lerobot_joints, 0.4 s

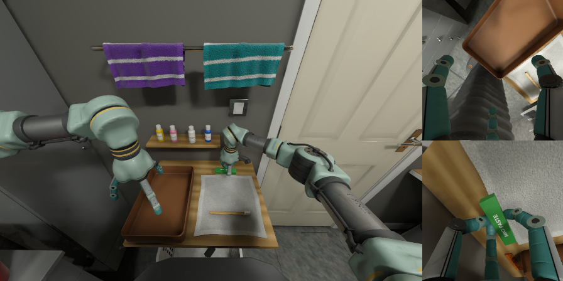R joints 80 15 -87 64 -134 96 81, 637 -85 49, 14 2 -99, -50 87 -6, 17, tips 0 -12 144, 28 14 147, -7 0 146. L joints 106 48 -88 129 -112 115 27, 373 199 230, 0 -1 -100, 96 -27 0, 142, tips 0 82 147, 71 -41 147, -71 -41 147. Torso joints 396. Base. Head 0 35. Camera 115 1 597, 82 0 -58, 0 -100 0
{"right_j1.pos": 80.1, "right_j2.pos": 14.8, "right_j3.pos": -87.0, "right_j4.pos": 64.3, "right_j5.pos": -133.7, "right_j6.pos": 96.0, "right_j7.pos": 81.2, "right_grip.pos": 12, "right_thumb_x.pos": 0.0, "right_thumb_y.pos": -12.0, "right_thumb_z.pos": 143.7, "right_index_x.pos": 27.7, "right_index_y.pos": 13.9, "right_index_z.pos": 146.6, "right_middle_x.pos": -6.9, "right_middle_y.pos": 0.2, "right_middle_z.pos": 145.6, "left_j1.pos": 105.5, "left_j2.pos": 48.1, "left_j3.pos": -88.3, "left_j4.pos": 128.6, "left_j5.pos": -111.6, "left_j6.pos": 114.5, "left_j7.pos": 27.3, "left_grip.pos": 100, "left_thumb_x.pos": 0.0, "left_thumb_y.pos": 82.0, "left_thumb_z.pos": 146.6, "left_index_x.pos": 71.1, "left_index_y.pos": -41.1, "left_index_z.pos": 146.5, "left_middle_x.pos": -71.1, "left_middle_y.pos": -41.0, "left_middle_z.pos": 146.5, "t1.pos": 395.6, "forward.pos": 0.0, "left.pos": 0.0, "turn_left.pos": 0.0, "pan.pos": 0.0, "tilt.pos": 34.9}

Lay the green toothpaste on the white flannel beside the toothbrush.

{"right_j1.pos": 80.9, "right_j2.pos": 20.2, "right_j3.pos": -87.6, "right_j4.pos": 80.8, "right_j5.pos": -134.8, "right_j6.pos": 103.5, "right_j7.pos": 86.3, "right_grip.pos": 2, "right_thumb_x.pos": 0.5, "right_thumb_y.pos": -10.4, "right_thumb_z.pos": 142.7, "right_index_x.pos": 10.4, "right_index_y.pos": 5.7, "right_index_z.pos": 140.4, "right_middle_x.pos": 8.1, "right_middle_y.pos": 3.0, "right_middle_z.pos": 139.4, "left_j1.pos": 105.6, "left_j2.pos": 48.1, "left_j3.pos": -88.3, "left_j4.pos": 128.5, "left_j5.pos": -111.6, "left_j6.pos": 114.6, "left_j7.pos": 27.2, "left_grip.pos": 100, "left_thumb_x.pos": 0.0, "left_thumb_y.pos": 82.0, "left_thumb_z.pos": 146.6, "left_index_x.pos": 71.1, "left_index_y.pos": -41.1, "left_index_z.pos": 146.5, "left_middle_x.pos": -71.1, "left_middle_y.pos": -41.0, "left_middle_z.pos": 146.5, "t1.pos": 395.0, "forward.pos": 0.1, "left.pos": -0.1, "turn_left.pos": 0.0, "pan.pos": -0.1, "tilt.pos": 34.9}
